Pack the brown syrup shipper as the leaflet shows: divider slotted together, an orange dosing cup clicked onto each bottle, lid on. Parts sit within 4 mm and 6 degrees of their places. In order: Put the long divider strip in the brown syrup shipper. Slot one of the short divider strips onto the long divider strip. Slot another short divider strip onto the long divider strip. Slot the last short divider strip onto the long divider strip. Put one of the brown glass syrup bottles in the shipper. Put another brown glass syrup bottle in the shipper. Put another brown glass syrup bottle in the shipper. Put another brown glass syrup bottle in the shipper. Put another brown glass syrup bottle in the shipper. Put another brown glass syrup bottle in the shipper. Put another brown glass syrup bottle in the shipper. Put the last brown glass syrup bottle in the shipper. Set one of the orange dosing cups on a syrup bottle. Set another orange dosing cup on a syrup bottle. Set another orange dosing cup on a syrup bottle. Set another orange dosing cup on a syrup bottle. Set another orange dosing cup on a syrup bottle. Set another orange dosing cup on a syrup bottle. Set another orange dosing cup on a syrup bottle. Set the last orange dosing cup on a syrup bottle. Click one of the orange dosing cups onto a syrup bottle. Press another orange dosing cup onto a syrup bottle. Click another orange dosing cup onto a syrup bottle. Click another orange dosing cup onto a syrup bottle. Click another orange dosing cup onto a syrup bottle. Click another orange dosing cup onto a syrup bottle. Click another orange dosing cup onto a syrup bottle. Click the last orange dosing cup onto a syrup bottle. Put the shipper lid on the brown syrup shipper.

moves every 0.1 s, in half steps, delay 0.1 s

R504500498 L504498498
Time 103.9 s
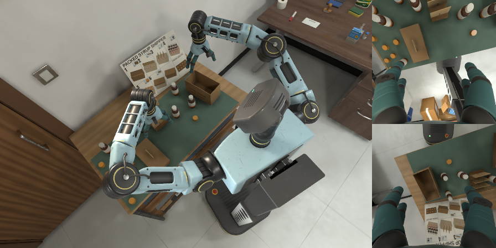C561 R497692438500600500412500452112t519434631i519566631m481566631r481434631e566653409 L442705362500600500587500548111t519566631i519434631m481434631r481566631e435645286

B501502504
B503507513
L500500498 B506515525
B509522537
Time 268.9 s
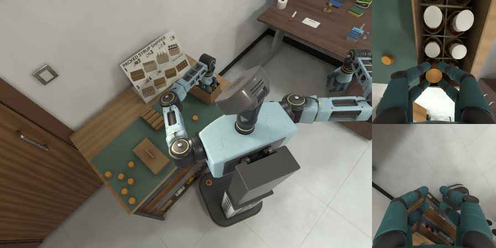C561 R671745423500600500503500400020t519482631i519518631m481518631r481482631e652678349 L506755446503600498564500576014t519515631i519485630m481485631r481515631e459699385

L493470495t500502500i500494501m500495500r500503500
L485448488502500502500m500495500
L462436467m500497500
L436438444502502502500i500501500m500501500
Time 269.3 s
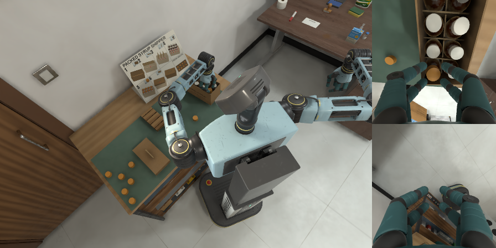C561 R671745423500600500503500400020t519482631i519518631m481518631r481482631e652678349 L504750446502600498564500576026t518521631i519478631m481478631r481521631e457697385

L414452427
L403468420500500502500
L399482415
L400492413m500501500
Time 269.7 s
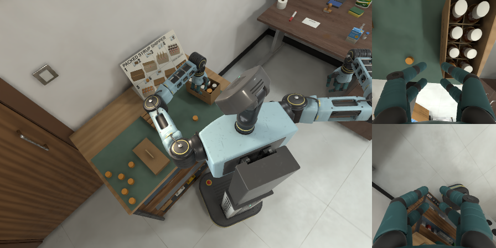C561 R671745423500600500503500400020t519482631i519518631m481518631r481482631e652678349 L491741435501600501565499576025t519521631i519479631m481479631r481521631e439695378

L400498413
L399500415
L399504415498500502500
L400506413
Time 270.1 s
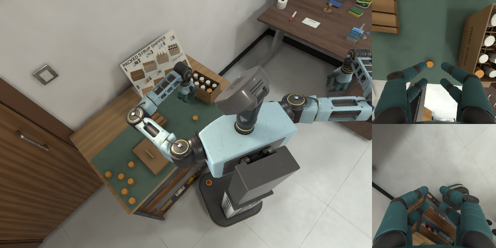C561 R671745423500600500503500400020t519482631i519518631m481518631r481482631e652678349 L473740421501600501565499576025t519521631i519479631m481479631r481521631e422695363

L400508413
L399510415
L397512415
L397512415
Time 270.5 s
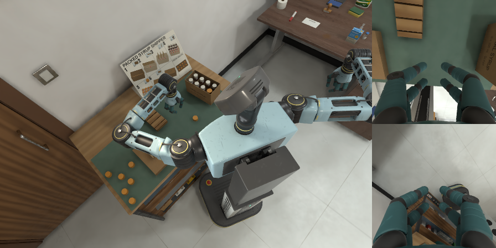C561 R671745423500600500503500400020t519482631i519518631m481518631r481482631e652678350 L453742404500600501565499576025t519521631i519479631m481479631r481521631e408694338

L399514415
L399516415
L399516415
L399516415
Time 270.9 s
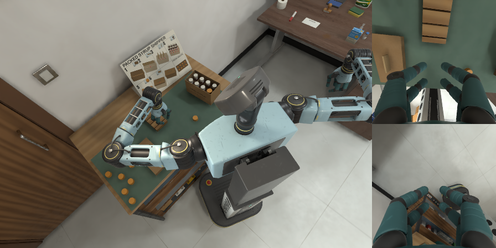C561 R671745423500600500503500400020t519482631i519518631m481518631r481482631e652678350 L437744392500600501565499576025t519521631i519479631m481479631r481521631e405692321

L401516416
L401516416
L401516418
L401518418
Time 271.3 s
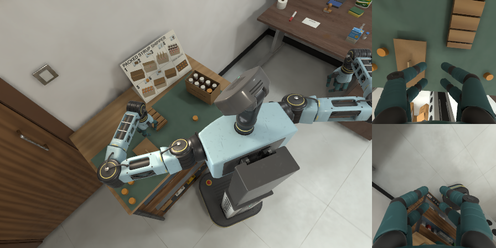C561 R671745423500600500503500400020t519482631i519518631m481518631r481482631e652678350 L416747375501600501565499576025t519521631i519479631m481479631r481521631e409685297

L401518418
L401520418
L403520418e526486453
L403522418
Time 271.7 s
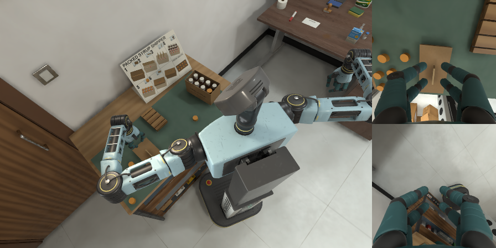C561 R671745423500600500503500400020t519482631i519518631m481518631r481482631e652678350 L400750362501600500565499576025t519521631i519479631m481479631r481521631e413680288

L403522418
L401524418
L403526420
L403530420
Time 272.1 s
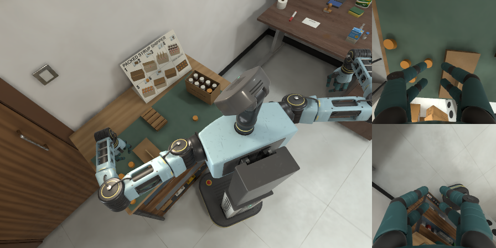C561 R671745423500600500503500400020t519482631i519518631m481518631r481482631e652678350 L380755346501600500565499576025t519521631i519479631m481479631r481521631e416678282

L407532422
L410536425
L421540436
L436542448
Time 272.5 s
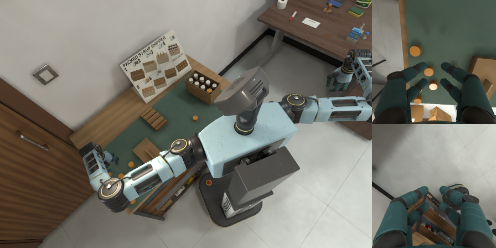C561 R671745423500600500503500400020t519482631i519518631m481518631r481482631e652678350 L365760334501600500565499576025t519521631i519479631m481479631r481521631e416679283

L460538467
L478530483
L493518493
L498508498
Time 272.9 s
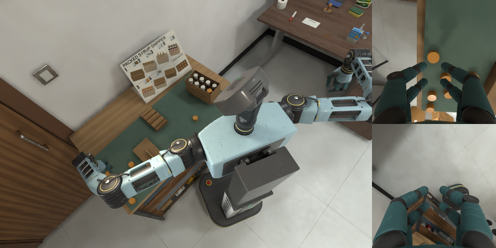C561 R670745423500600500503500400020t519482631i519518631m481518631r481482631e652678350 L356767326501600500565499576025t519521631i519479631m481479631r481521631e413681287

hold
hold
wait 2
L502500502
hold
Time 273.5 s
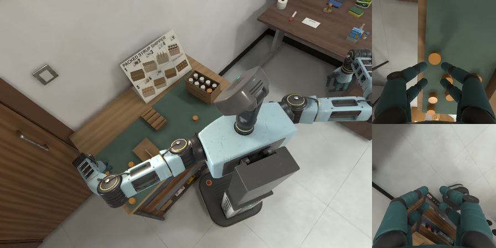C561 R671745423500600500503500400020t519482631i519518631m481518631r481482631e652678350 L356768326500600500565500576025t519521631i519479631m481479631r481521631e413681287

L502500502
hold
hold
hold
L493516507
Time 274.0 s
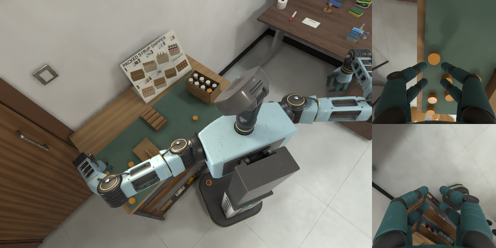C561 R671745423500600500503500400020t519482631i519518631m481518631r481482631e652678350 L356768327500600500565500576025t519521631i519479631m481479631r481521631e413681287

L484534516500502500500
L482550516
L484552512
L491544505
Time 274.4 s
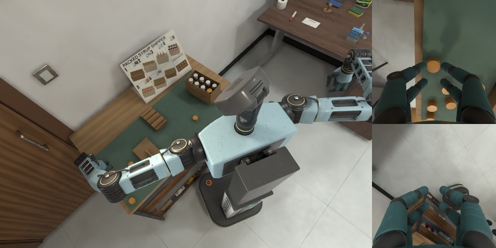C561 R671745423500600500503500400020t519482631i519518631m481518631r481482631e652678350 L353775329501600500565500576025t519521631i519479631m481479631r481521631e411684292

L498532502t500496500i500505500m500505500r500495500
L502518498
L502508498t500496500i500505500
Lt500496500i500505500m500505500r500495500
